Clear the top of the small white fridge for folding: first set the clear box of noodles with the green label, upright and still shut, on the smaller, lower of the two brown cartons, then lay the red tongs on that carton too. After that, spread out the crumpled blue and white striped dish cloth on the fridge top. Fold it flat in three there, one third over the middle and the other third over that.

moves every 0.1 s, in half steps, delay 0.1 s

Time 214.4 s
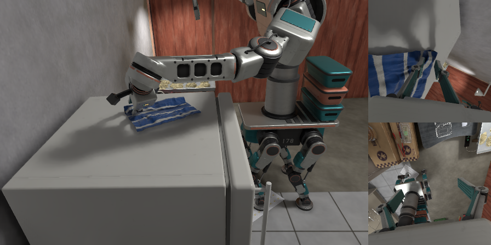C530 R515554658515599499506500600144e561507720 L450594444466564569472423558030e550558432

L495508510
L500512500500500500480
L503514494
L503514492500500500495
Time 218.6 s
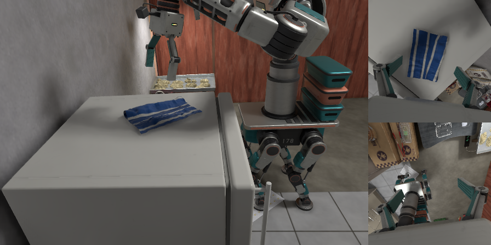C530 R515554658515599499506500600144e561507720 L475566442476597490448496586140e560543424

L502498502
hold
hold
hold
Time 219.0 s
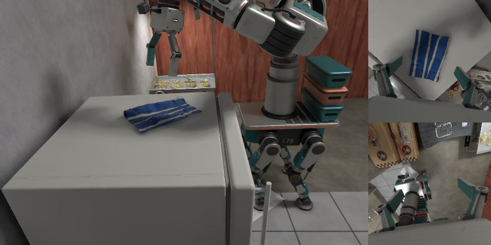C530 R515554658515599499506500600144e561507720 L475565442477596486448500585140e559542424

L493516485502500498486
L487532469502502496463
L479550448503502494500
L471560437505502492460
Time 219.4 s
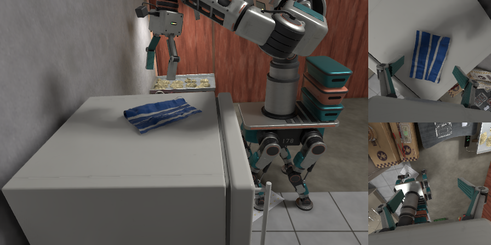C530 R515554658515599499506500600144e561507720 L474568440479597487448500585123e559543424

L468566431505502492471
L468568429505502494466
L468570429503502494500
L468570429503502494475
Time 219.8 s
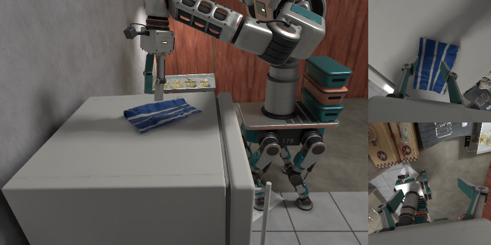C530 R515554658515599499506500600144e561507720 L469579428483598491449499586059e558547425

L468568431503502494500
L470564433503502494484
L477554448
L483542462500500496500
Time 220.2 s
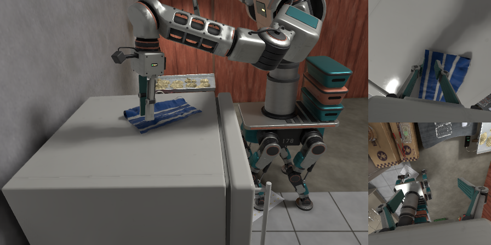C530 R515554658515599499506500600144e561507720 L464590417487599493450499587030e553551428

L490534477
L493528487
L497530494
L498528498
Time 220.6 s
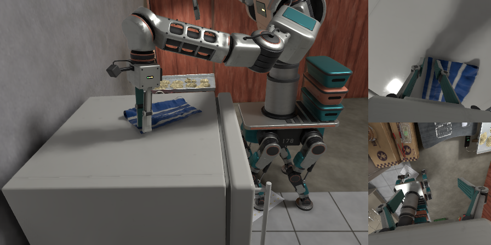C530 R515554658515599499506500600144e561507720 L462596413489599493450500587030e550553431

L498520500
hold
hold
L500504500500500500490
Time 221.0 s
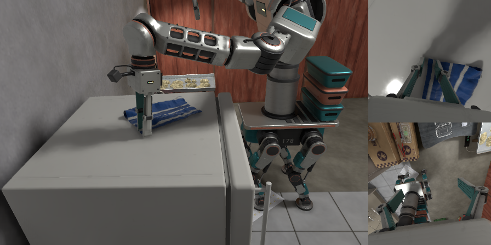C530 R516554658515599499506500600144e561507720 L462598413488599493450500587030e550555431

hold
hold
L500504498
L500504498500500500490
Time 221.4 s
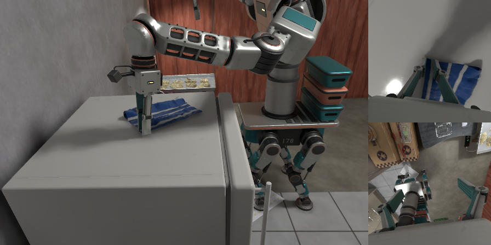C530 R515554658515599499506500600144e561507720 L462599413488599493450500587020e550555431

hold
L500504500500500500495
L500506500500500500495
hold
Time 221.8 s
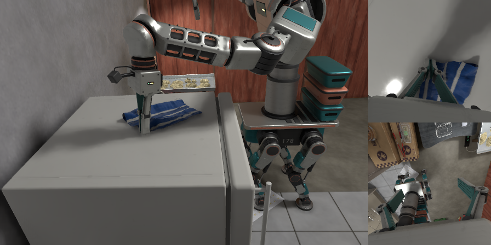C530 R515554658515599499506500600144e561507720 L462599413488599493450500587003e550555431

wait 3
L498498504492500495500
L495490510483500490500
L490476517473500484500
L488464521466500481500
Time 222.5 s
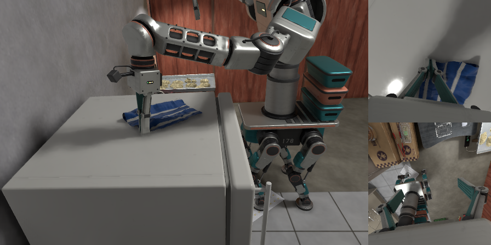C530 R515554658515599499506500600144e561507720 L462599413490599490450504587003e549555431

L486458523460500478500
L486458525456500476500
L481458528456500474500
L479458534456500474500
